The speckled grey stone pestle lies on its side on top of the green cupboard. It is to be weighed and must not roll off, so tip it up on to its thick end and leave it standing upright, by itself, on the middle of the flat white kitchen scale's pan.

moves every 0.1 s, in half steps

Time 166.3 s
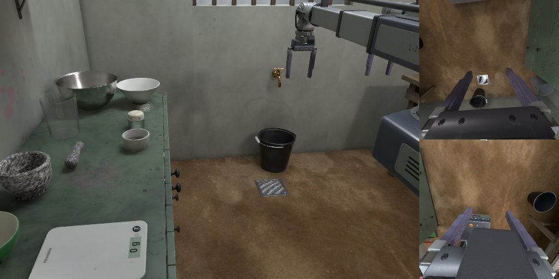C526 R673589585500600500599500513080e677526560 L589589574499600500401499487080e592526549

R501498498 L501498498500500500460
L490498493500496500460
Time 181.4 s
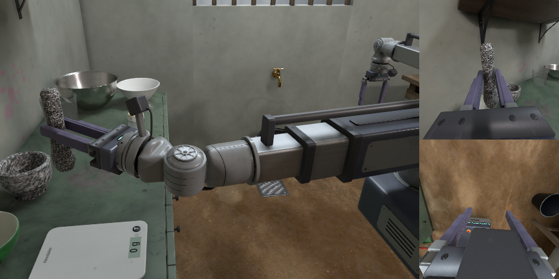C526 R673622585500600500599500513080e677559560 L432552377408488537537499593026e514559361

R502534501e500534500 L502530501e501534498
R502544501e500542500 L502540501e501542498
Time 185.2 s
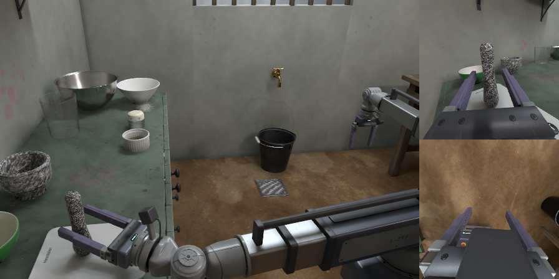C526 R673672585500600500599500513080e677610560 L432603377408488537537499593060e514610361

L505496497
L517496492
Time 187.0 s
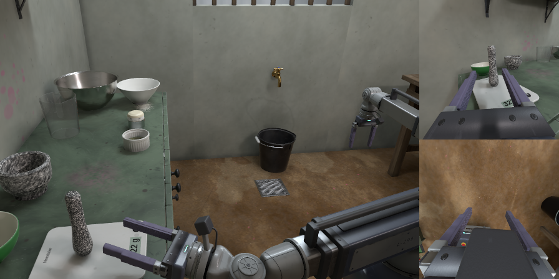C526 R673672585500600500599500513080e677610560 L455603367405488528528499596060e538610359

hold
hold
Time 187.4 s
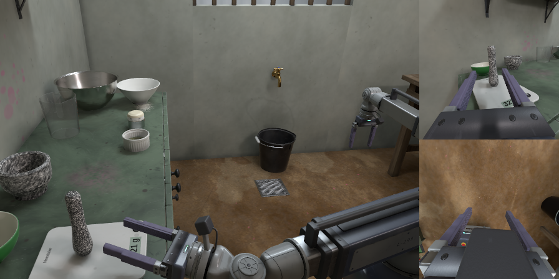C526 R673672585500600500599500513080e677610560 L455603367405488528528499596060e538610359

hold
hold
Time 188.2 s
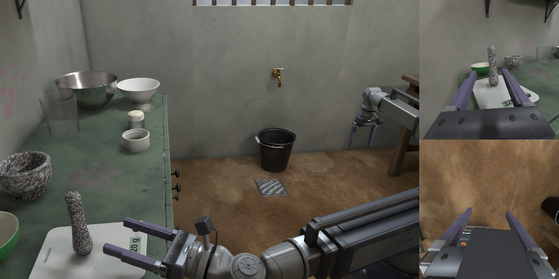C526 R673672585500600500599500513080e677610560 L455603367405488528528499596060e538610359

done
